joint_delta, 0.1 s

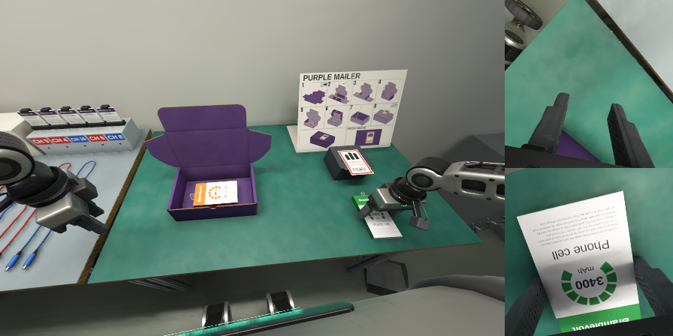R joints 90 89 -128 111 75 -55 32, 286 -432 16, 0 0 -100, 10 100 0, 84. L joints 108 77 -122 126 84 -77 -12, 332 315 142, 0 1 -100, 87 50 0, 40. Torso joints 432. Base. Head -9 50. Camera 116 -12 521, 64 -10 -77, -15 -99 0

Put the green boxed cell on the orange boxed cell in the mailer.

R529546548542515419482498 B500500500
